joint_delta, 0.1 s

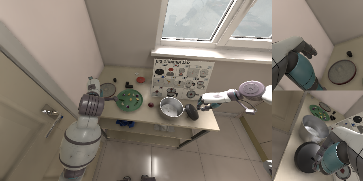R joints 84 94 -100 114 118 -38 -66, 436 -455 921, 2 1 -100, 46 89 2, 0, tips 21 45 154, 24 71 154, 8 56 79. L joints 12 13 -16 139 -24 -84 33, 556 202 1008, 40 14 -91, -85 -30 -42, 119, tips 21 14 152, 30 -130 154, 6 -130 154. Torso joints 539. Base. Camera 141 -3 1511, 63 -5 -78, -7 -100 0

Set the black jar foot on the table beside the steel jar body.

R499502504501500498501500t502516495i502488496m500500500 L502499499501499499499500t500500500i500500500m500500500 B500500500
